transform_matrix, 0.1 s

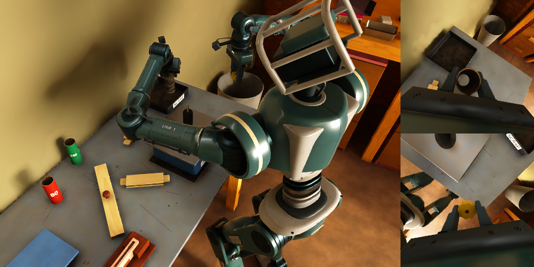R 364 -49 297, 0 1 -100, 97 -24 0, 37. L 604 98 228, 42 -39 -82, -68 -73 0, 41. Base. Camera -364 644 991, 57 -42 -71, -58 -82 2
right matrix: 0.241 0.970 0.001 0.364 0.970 -0.241 0.007 -0.049 0.007 -0.001 -1.000 0.297; gripper: 0.037
left matrix: 0.601 -0.681 0.420 0.604 -0.555 -0.733 -0.394 0.098 0.576 0.004 -0.817 0.228; gripper: 0.041
base: 0.000 0.000 0.000

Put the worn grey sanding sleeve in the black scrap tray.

right matrix: 0.241 0.970 0.002 0.363 0.970 -0.241 0.007 -0.049 0.008 0.000 -1.000 0.297; gripper: 0.001
left matrix: 0.635 -0.628 0.449 0.643 -0.513 -0.778 -0.363 0.090 0.577 0.000 -0.817 0.196; gripper: 0.035
